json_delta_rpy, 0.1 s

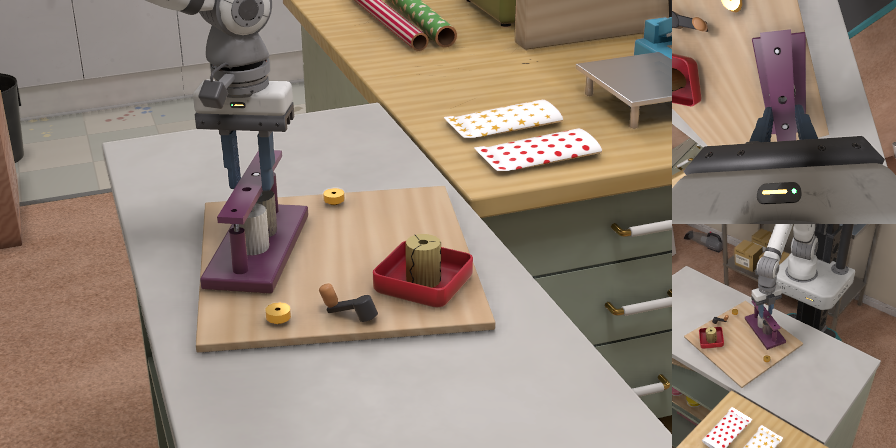R 564 101 119, 1 0 -100, -87 49 -1, 31. Camera 299 -1129 708, 26 85 -47, 95 -31 -4

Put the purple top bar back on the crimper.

{"arm": {"position": {"x": -0.1, "y": 0.1, "z": -0.7}, "grip": 0.21}}
